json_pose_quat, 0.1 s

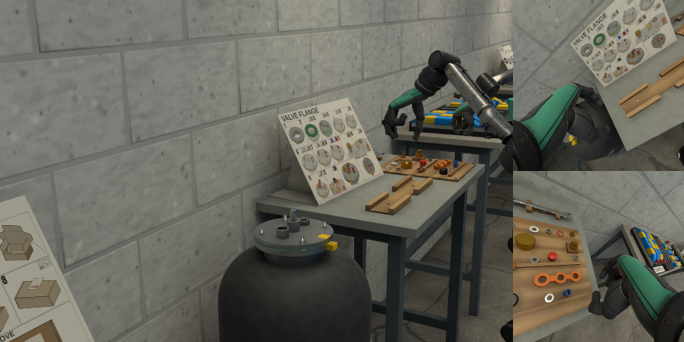R 479 -215 109, -1 0 -100, 89 -46 -1, 15, tips 17 25 107, 17 68 108, 6 43 74, -10 40 66, -21 39 60. L 339 399 232, 0 -1 -100, -99 -17 1, 44, tips 15 -17 125, 24 -76 125, 6 -77 125, -10 -40 66, -22 -39 60. Base. Camera -519 1807 567, 69 -68 -26, -71 -71 -3
{"right": {"position": [0.479, -0.215, 0.109], "rotation": [0.001, -0.855, -0.519, 0.004], "gripper": 0.015, "thumb": [0.017, 0.025, 0.107], "index": [0.017, 0.068, 0.108], "middle": [0.006, 0.043, 0.074], "ring": [-0.010, 0.040, 0.066], "little": [-0.021, 0.039, 0.060]}, "left": {"position": [0.339, 0.399, 0.232], "rotation": [0.004, 0.765, -0.644, 0.001], "gripper": 0.044, "thumb": [0.015, -0.017, 0.125], "index": [0.024, -0.076, 0.125], "middle": [0.006, -0.077, 0.125], "ring": [-0.010, -0.040, 0.066], "little": [-0.022, -0.039, 0.060]}, "base": [0.000, 0.000, 0.000]}

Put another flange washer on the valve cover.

{"right": {"position": [0.483, -0.211, 0.108], "gripper": 0.016, "index": [0.017, 0.069, 0.108], "middle": [0.006, 0.044, 0.074]}, "left": {"position": [0.339, 0.399, 0.231], "ring": [-0.010, -0.040, 0.067], "little": [-0.021, -0.040, 0.059]}}
